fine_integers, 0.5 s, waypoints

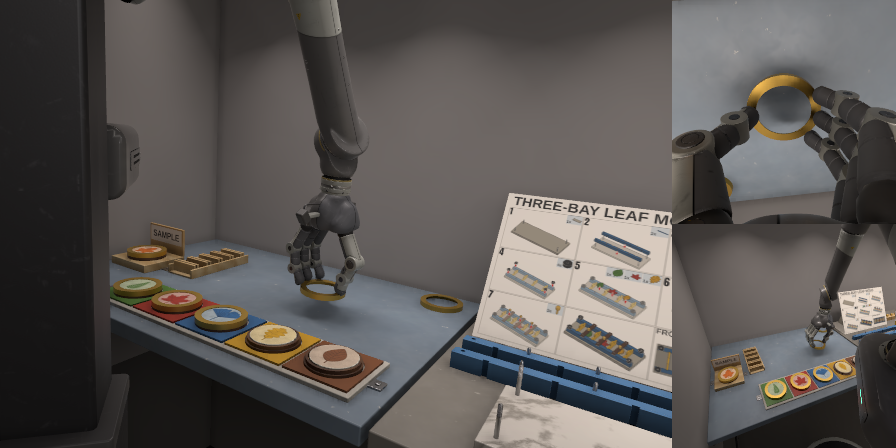R 295 -441 72, 6 3 -100, 83 56 7, 65, tips 0 -42 176, 30 40 178, 0 46 179, -30 38 178. Base. Camera -583 -176 358, 94 -30 -19, -29 -95 7
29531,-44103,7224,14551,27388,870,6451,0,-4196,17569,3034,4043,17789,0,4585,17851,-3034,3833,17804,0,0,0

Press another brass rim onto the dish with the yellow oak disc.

18340,-35354,7187,14440,27207,1605,4979,0,-2327,17152,3034,3206,17601,0,3133,17701,-3034,3272,17708,5,-1,2
